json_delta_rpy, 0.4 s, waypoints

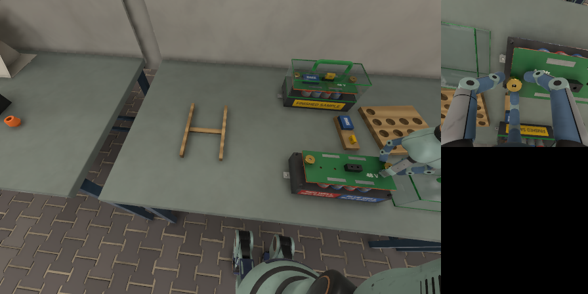R 303 -233 961, -1 0 -100, 35 94 0, 39, tips 0 -27 147, 24 14 146, -24 14 147. Base. Camera 45 218 1417, 50 6 -86, 12 -99 0

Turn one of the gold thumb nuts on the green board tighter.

{"arm": {"position": {"x": 0.3, "y": -0.6, "z": 0.2}, "rotation": {"roll": -0.1, "pitch": -0.1, "yaw": 0.0}, "grip": 0.20, "thumb": {"thumb_x": 0.0, "thumb_y": 5.0, "thumb_z": 0.0}, "index": {"index_x": -4.0, "index_y": -2.0, "index_z": 0.0}, "middle": {"middle_x": 5.0, "middle_y": -3.0, "middle_z": 0.0}}}
